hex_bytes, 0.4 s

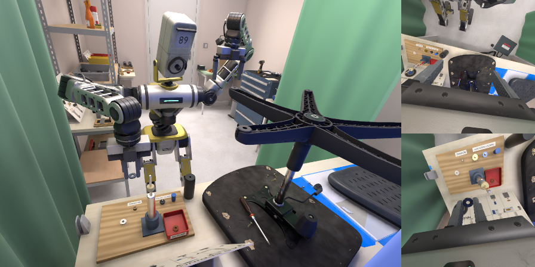R -172 405 441, 0 100 0, 94 0 34, 23. L 132 173 841, 0 100 0, 94 0 35, 110. Base. Camera 707, 5 49 87, 100 -9 0

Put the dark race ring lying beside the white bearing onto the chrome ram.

857A4686A800800800FFC800800800800800800000800800800
